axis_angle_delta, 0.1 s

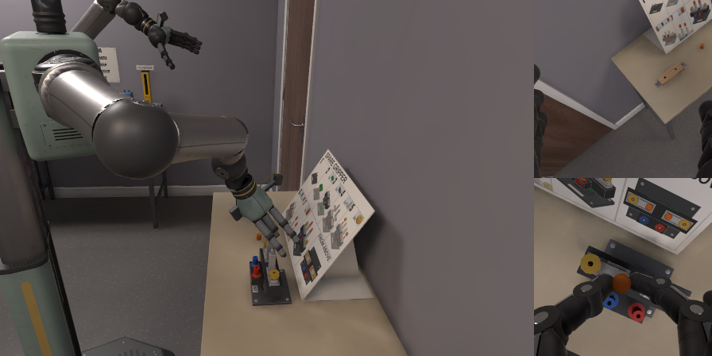R 454 -362 165, 47 0 -89, 12 -99 6, 10, tips 0 -16 145, 23 81 144, 0 12 146, -23 79 145. L 449 308 527, 61 -56 -57, -79 -48 -38, 126, tips 0 76 145, 23 -74 147, 0 -74 147, -23 -74 147. Camera 77 -1025 657, 44 80 -41, 88 -47 3

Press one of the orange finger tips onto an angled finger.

right position: 0.1 0.0 -0.2; rotation: -0.34 0.91 0.25 0.7; gripper: 0.0; thumb: 0.0 1.5 -0.6; index: 0.0 0.0 0.0; middle: 0.0 -2.1 -1.0; ring: 0.0 0.0 0.0
left position: 0.0 0.0 0.0
